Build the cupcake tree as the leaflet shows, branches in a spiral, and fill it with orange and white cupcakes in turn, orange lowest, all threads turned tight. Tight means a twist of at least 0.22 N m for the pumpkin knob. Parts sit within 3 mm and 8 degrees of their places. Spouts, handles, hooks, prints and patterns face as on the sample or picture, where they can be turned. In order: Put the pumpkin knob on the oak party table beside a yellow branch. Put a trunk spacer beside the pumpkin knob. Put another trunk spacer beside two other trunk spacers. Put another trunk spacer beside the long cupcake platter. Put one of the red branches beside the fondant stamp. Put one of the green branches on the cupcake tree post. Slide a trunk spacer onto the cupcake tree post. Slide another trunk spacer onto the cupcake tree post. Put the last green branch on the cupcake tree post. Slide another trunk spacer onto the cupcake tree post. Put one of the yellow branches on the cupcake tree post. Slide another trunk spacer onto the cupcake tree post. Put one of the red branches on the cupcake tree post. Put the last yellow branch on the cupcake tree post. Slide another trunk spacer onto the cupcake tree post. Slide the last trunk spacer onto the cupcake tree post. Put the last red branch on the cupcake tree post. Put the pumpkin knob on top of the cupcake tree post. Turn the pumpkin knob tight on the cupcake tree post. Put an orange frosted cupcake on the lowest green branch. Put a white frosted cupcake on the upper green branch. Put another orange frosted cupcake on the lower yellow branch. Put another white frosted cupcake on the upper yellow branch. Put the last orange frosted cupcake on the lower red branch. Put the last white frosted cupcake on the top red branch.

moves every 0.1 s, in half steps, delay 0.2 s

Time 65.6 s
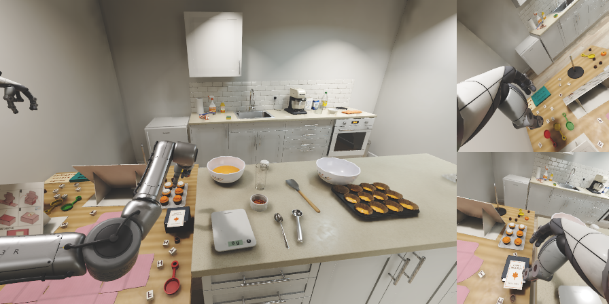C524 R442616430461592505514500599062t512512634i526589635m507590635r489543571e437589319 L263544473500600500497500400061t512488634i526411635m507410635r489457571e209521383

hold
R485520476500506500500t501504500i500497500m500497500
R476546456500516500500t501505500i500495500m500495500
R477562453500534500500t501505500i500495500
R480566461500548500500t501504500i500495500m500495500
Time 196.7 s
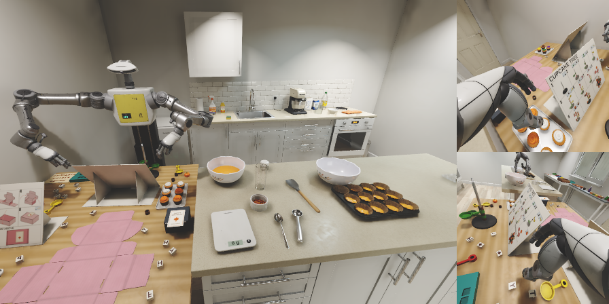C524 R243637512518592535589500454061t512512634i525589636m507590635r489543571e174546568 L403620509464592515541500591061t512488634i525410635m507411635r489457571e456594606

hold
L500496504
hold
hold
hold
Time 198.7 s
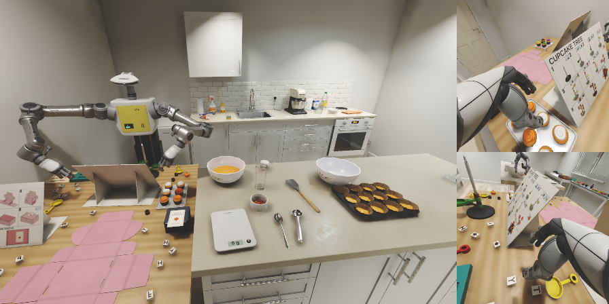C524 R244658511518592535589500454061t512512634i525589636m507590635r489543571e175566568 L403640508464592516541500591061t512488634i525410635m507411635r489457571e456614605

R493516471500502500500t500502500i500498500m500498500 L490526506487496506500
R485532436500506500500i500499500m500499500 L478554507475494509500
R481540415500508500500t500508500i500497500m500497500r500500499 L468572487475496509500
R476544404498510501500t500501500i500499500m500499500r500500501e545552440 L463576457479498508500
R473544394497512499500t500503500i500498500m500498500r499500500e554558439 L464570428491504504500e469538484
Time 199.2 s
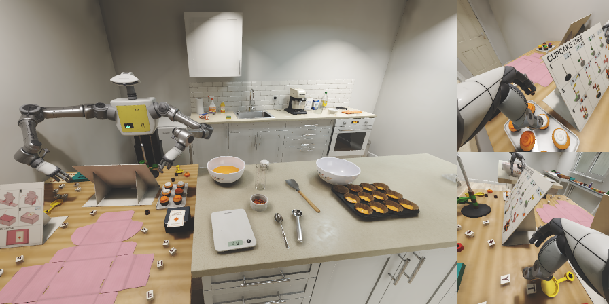C524 R242661504519592535588500453059t512513634i525588636m507589635r489543571e177570563 L401646508461592506538510592061t512488634i525410635m507411635r489457571e455620611

R470538393496512498500t500510498i500494499m500494499r500500498e553572449 L470556408502510499500e445522400
R462524396493516493500t500499500i500498500m500498500r500500499e549580462 L474542396511512495500
R456516405490520488500r500500501e547580473 L473538394515512493500
R462524437488520489500t499494501e536570482 L476538396515514490500
R473536470489514490500i500501500r500500501e530558491 L481540403514514489500
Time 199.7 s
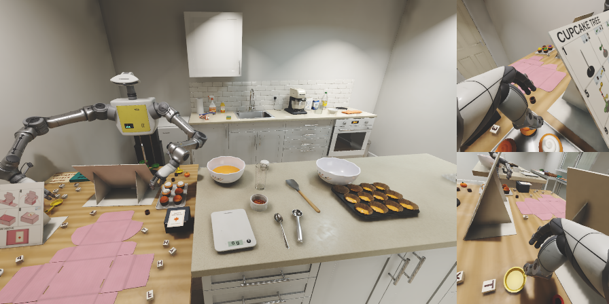C524 R234672476526592531582496443045t514522633i525583635m507584635r489543570e190588550 L391664487458591505543515589061t512488634i525410635m507411635r489457571e441630593

R486524490494508494500e519538497 L486542426511510491500
L491542453507506493500
L497526481
R503494505498500501500 L502504499500500496500
hold
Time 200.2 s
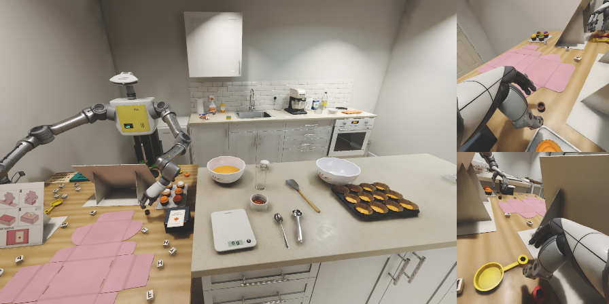C524 R228678466536591522575486435053t513516634i525585635m507585635r489543572e195600548 L386677465465591521553501585061t512488634i525410635m507411635r489457571e417621563

hold
hold
hold
R503496501
R506494501
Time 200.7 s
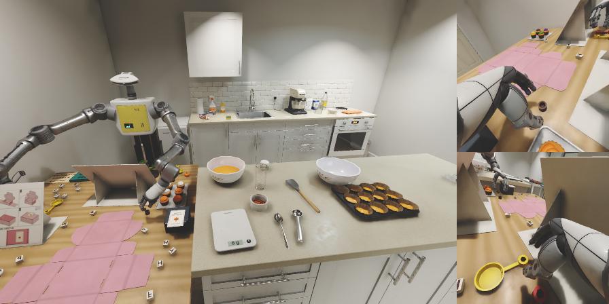C524 R228678466535591521575486435053t513516634i525585635m507585635r489543572e194600548 L386678465467592521553500585061t512488634i525410635m507411635r489457571e416620562

L502498503
hold
hold
hold
R516512506t501504500i500496500m500497500
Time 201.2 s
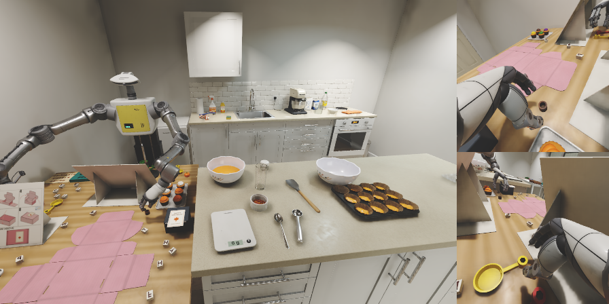C524 R228677465535591521575486435053t513516634i525585635m507585635r489543572e195600548 L386678464467592521553500585061t512488634i525410635m507411635r489457571e416620561

R528526510t501507500i500493500m500493500
R527536509t502510500i500490500m500490500
R516542506t502511500i500489500m500489500
R508544505t502511500i500489500m500489500
R505538504t501508500i500495500m500495500
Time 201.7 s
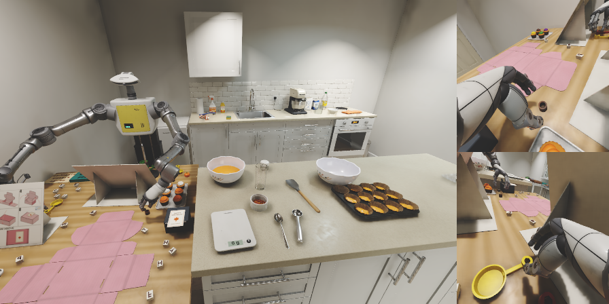C524 R233684466535591522575486435037t514524634i525577636m507577635r489543572e196603548 L386678464467592521553500585061t512488634i525410635m507411635r489457571e416620561

R503522505t501503500i500495500m500495500
R503506505t500499500i500498500m500499500
Rt500507497i499493498m500496498r500500498
Rt501516495i498490497m500493497r500500497
R501492502t502521493i498489496m500492496r500500497
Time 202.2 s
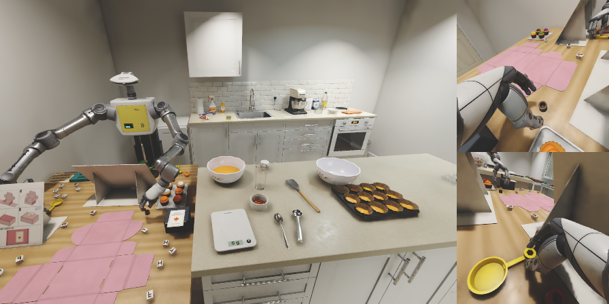C524 R233691467535591521575486435022t515531634i526570636m507568635r489543572e200609546 L386678464467592521553500585061t512488634i525410635m507411635r489457571e416620561

R501460502t501517495i499490497m500494498r500500497e491476494
R500426504500496500500t501514496i499491497m500495498r500500497e477450501
R500406519498484501500t501515496r500500497
R506402532499474498500t501518495i498490497m499494498r500500497
R513410551499464498500t502520494i498489497m499493498r500501497
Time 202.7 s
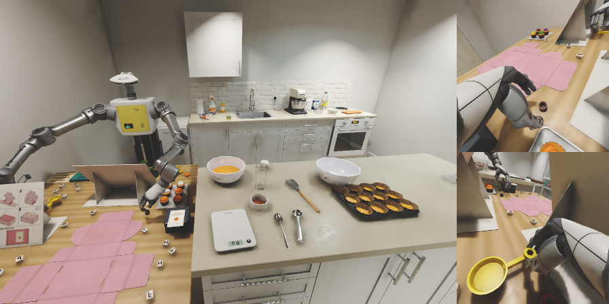C524 R233681467534591522577486437019t516533634i526569635m507566634r489544567e196603547 L386678464467592521553500585061t512488634i525410635m507411635r489457571e416620561

R520422568502456499500t502521493i498488496m500492497r500501497
R526428578502456499500t501519494m500493497r500501497e482456509
R532430579502456499500t501517494i498488496m500494497
R537430583502458499500t501516495i498489497r500501498
R541432583503460501500t501515495i498490497m500495498
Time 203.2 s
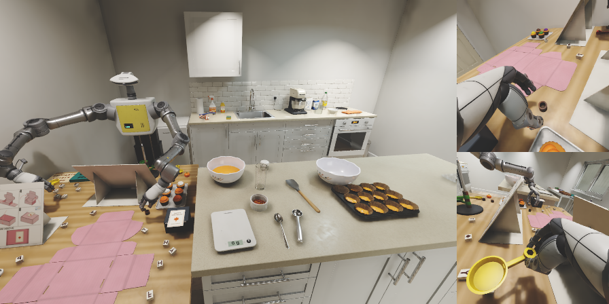C524 R238660483525591532594486468018t516533634i526569635m507566634r489545562e187589552 L386678464467592521553500585061t512488634i525410635m507411635r489457571e416620561

R547434581503460501500t501515495r500502499
R553436580502462499500t501515496
R559438581502464499500t501515496e504470495
R566440581502464499500t501516495e512472485
R570444579503466501500t501516495
